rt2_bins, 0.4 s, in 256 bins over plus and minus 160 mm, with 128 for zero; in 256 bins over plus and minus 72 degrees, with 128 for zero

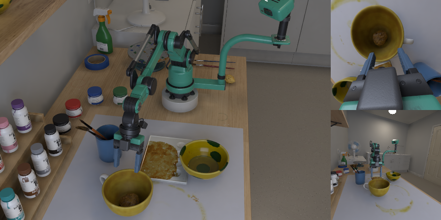R 490 -89 122, 31 -6 -95, -19 -98 0, 52. Camera 1190 133 865, -79 -13 -60, -16 99 0

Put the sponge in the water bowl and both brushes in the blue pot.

0 139 136 123 129 135 131 81
